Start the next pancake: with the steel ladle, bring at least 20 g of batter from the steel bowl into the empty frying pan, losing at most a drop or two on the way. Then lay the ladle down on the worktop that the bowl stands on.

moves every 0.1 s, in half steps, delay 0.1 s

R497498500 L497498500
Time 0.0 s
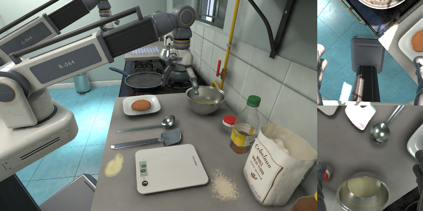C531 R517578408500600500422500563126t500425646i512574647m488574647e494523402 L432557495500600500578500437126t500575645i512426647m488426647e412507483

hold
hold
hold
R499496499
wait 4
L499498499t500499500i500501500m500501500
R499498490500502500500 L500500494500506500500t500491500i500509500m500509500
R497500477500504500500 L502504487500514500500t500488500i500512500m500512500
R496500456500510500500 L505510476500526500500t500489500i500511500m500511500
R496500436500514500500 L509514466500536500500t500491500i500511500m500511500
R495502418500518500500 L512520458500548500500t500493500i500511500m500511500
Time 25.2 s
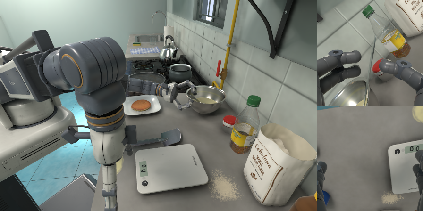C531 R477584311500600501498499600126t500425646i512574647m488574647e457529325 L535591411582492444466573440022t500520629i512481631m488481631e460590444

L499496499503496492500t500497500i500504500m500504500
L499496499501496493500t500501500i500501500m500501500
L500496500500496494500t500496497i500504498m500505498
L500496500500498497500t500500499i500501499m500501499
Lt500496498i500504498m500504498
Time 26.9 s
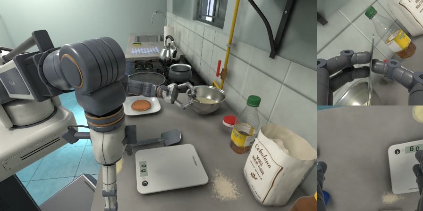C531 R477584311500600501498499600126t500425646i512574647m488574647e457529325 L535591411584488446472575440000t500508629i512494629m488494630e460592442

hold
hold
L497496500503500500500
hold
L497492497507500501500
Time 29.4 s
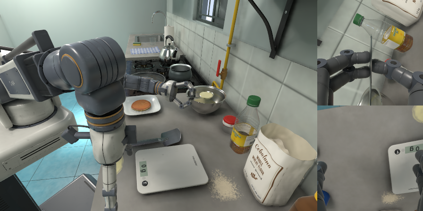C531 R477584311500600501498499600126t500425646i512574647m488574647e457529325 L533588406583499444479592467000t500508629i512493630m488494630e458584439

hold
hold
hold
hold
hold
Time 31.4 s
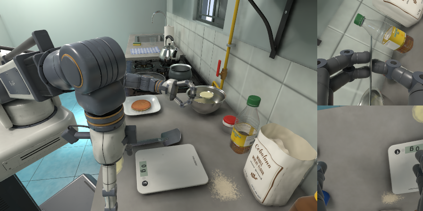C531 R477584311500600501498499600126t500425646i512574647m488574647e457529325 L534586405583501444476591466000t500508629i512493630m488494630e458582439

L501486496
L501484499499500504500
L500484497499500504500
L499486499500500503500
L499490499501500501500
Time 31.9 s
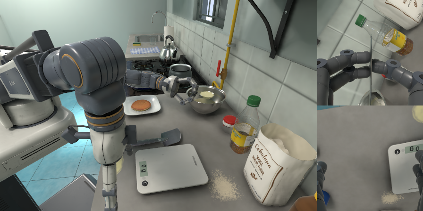C531 R477584311500600501498499600126t500425646i512574647m488574647e457529325 L535583404582504443471589464000t500508629i512493630m488494630e459577438

L497492500
L497492500
L496492499
L497492500
L497492497
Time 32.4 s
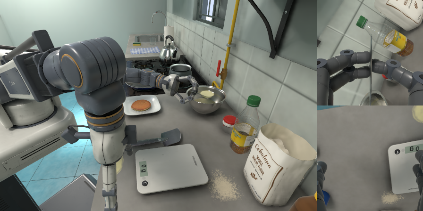C531 R477584311500600501498499600126t500425646i512574647m488574647e457529325 L535582404582505443470589464000t500508629i512493630m488494630e459576438

L497492500
L496492499
L497492500
L497492500
L497492500
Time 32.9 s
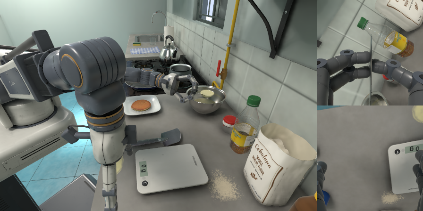C531 R477584311500600501498499600126t500425646i512574647m488574647e457529325 L534581404582505443470589464000t500508629i512493630m488494630e459575437

L497490500
L497490497
Li500515490m500513492
L496492499
L497492500
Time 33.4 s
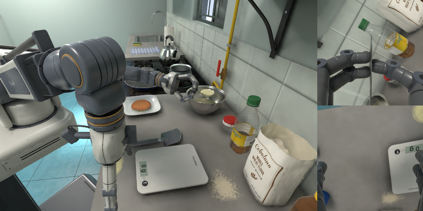C531 R477584311500600501498499600126t500425646i512574647m488574647e457529325 L534580403582505443470589464000t500508629i512493630m488494630e458574437

L497490500
L497492500
L497492500
L496492499
L496492499
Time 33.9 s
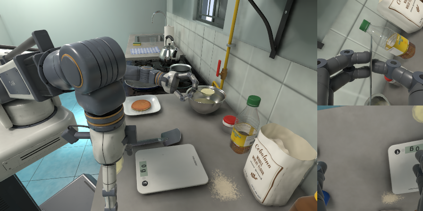C531 R477584311500600501498499600126t500425646i512574647m488574647e457529325 L534578403582505443470589464000t500508629i512493630m488494630e458573437

L496492499
L497492500
L497492500
L497492500
L497492500
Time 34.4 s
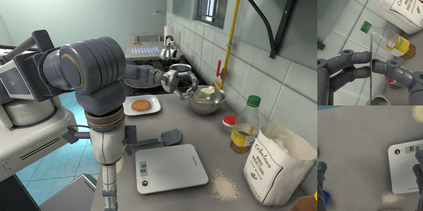C531 R477584311500600501498499600126t500425646i512574647m488574647e457529325 L534577402582505443470589464000t500508629i512493630m488494630e458571436

L497492500
L496492499
L496492499
L496492499
L497492500
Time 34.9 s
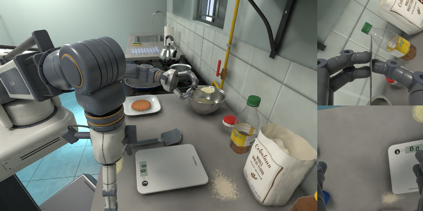C531 R477584311500600501498499600126t500425646i512574647m488574647e457529325 L533576402582505443470589464000t500508629i512493630m488494630e457570436

L497492500
L497492500
L497492500
L497490500
L497490500
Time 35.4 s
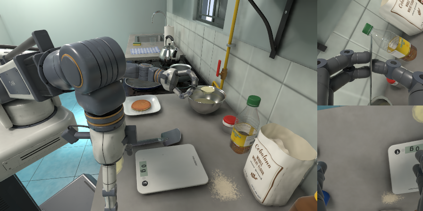C531 R477584311500600501498499600126t500425646i512574647m488574647e457529325 L533575402582505443470589464000t500508629i512493630m488494630e457570436

L496492499
L496492499
hold
L497492500
L497492500
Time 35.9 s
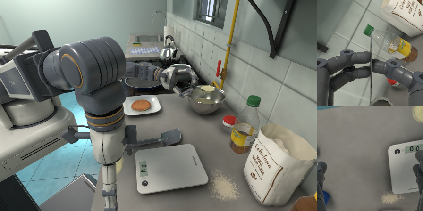C531 R477584311500600501498499600126t500425646i512574647m488574647e457529325 L533573401582505443470589464000t500508629i512494630m488494630e457568436

L497492500
L497492500
L497492500
L496492499
L496492499
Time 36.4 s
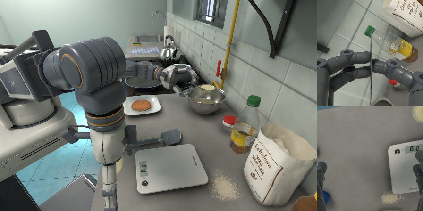C531 R477584311500600501498499600126t500425646i512574647m488574647e457529325 L533572401582505443470589465000t500508629i512493630m488494630e457567435

hold
L497494500
hold
hold
L499496501
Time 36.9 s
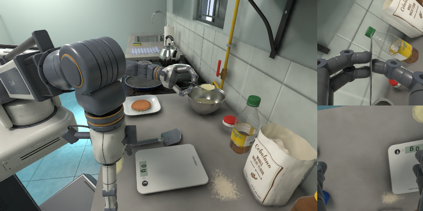C531 R477584311500600501498499600126t500425646i512574647m488574647e457529325 L532571401582505443470589465000t500508629i512493630m488494630e456567435

hold
hold
hold
hold
hold
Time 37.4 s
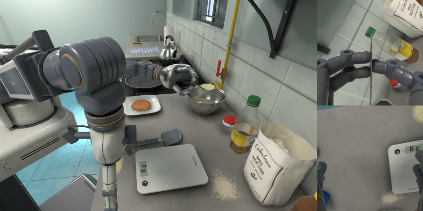C531 R477584311500600501498499600126t500425646i512574647m488574647e457529325 L532571401582505443470589464000t500508629i512493630m488494630e457567435

hold
hold
hold
hold
hold
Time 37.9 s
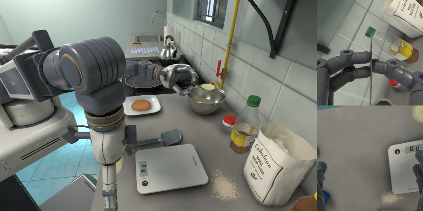C531 R477584311500600501498499600126t500425646i512574647m488574647e457529325 L532571401582505443470589464000t500508629i512493630m488494630e457567435

hold
hold
hold
hold
hold
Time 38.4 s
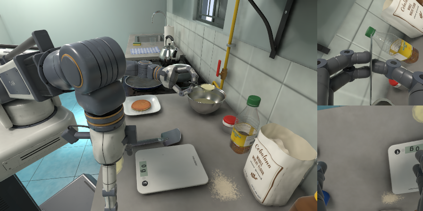C531 R477584311500600501498499600126t500425646i512574647m488574647e457529325 L532571401582505443470589464000t500508629i512493630m488494630e457567435

hold
hold
hold
hold
L491496506
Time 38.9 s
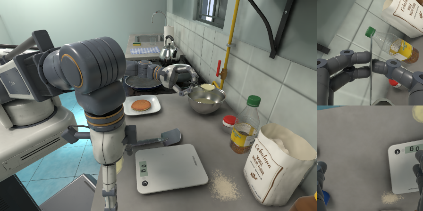C531 R477584311500600501498499600126t500425646i512574647m488574647e457529325 L532571401582505443470589464000t500508629i512493630m488494630e457567435

L487496513
L477496525500498500500
L467496535
L456496546501496499500
L447498557501494499500
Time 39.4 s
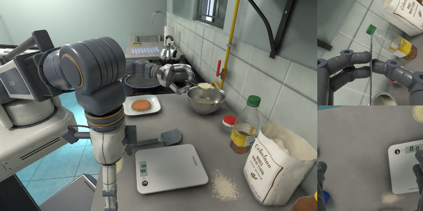C531 R477584311500600501498499600126t500425646i512574647m488574647e457529325 L529571405583505444470588464000t500508629i512493630m488495630e452566438

L436500569501492499500
L427504577500494500500
L423506584500494500500
L423510587501492499500
L423512587501492499500
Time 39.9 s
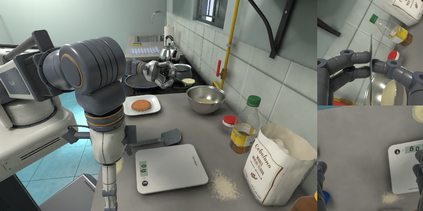C531 R477584311500600501498499600126t500425646i512574647m488574647e457529325 L513573423586505449472588462000t500508629i512493630m488495630e435567450

L423516587501492499500
L424518585500492500500
L423520584500492500500
L423522584501492499500
L424524585501492499500
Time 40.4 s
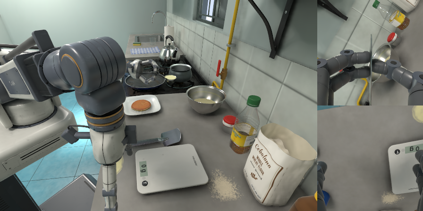C531 R477584311500600501498499600126t500425646i512574647m488574647e457529325 L494577445589504455476588460000t500508629i512494630m488495630e416571464

L424522585501492499500
L424524585501494501500
L426524584501494501500
L428524581500492500500
L437520573501492499500
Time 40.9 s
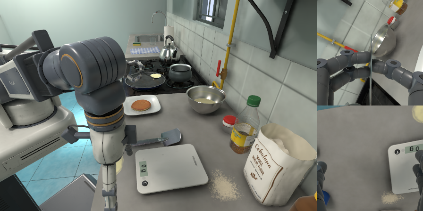C531 R477584311500600501498499600126t500425646i512574647m488574647e457529325 L475584467592505461478589459000t500508629i512493630m488495630e398576478

L444516563501494499500
L456512552
L463508542500496500500
L474506528
L483502520
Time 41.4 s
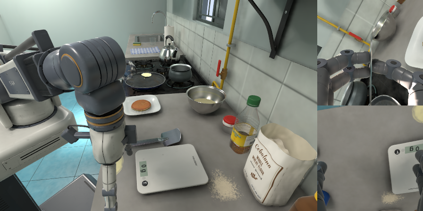C531 R477584311500600501498499600126t500425646i512574647m488574647e457529325 L462588482594504465481589458000t500508629i512494630m488495630e386579487

L493494513497500503500
L498482513490500504500
L504470516482500507500
L507462524474500508500
L508460528472500508500
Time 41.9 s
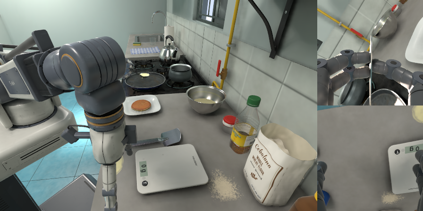C531 R477584311500600501498499600126t500425646i512574647m488574647e457529325 L461586486594505466478585452000t500508629i512494630m488495630e385577490

L508462528472500508500
L508466528473500510500
L508466531474500508500
L508468534474498508500
L510470535473498507500
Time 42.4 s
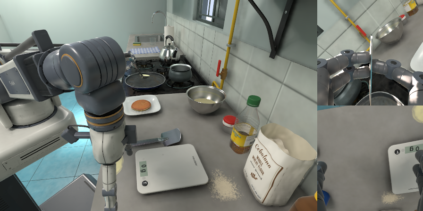C531 R477584311500600501498499600126t500425646i512574647m488574647e457529325 L463578493593504464471568433000t500508629i512494630m488495630e388571497

L511474537472500508500t500483486i500514491
L512474538474500508500
L512474541474500508500
L512474541474500508500
L512474544472500508500
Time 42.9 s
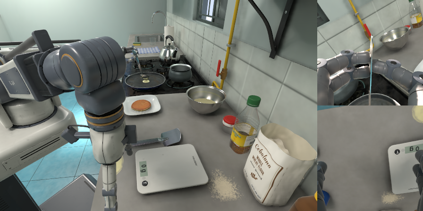C531 R477584311500600501498499600126t500425646i512574647m488574647e457529325 L466571503593503464467548419000t500508629i512494630m488494630e392567506

L514472545472500508500
L515472550470500510500
L516474557469498511500
L519474562466498511500
L520478567463500511500
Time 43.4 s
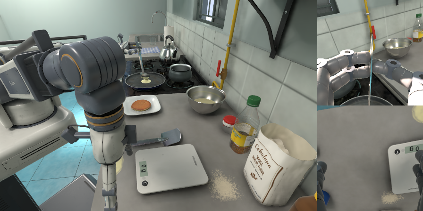C531 R477584311500600501498499600126t500425646i512574647m488574647e457529325 L471565515593502463464522409000t500508629i512494630m488494630e397562518

L522482571462500512500
L522486574462500512500
L522492571463500511500
L519496565466498511500
L515498550474498508500
